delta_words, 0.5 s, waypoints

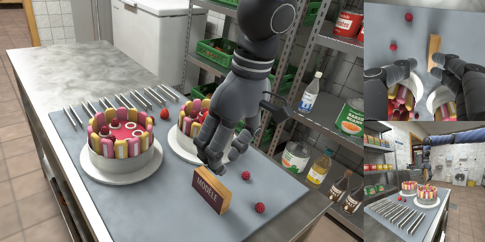R 113 320 371, -2 100 2, -80 0 -59, 25, tips 0 -24 177, 15 23 178, -15 23 178. Base. Camera 434, 5 55 83, 100 -9 0

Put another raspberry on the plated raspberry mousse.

R right 85 down 44 near 46 tipnear 1 cw 6 tipleft 1 close 1t500500500i500500500m500501500 B500500500
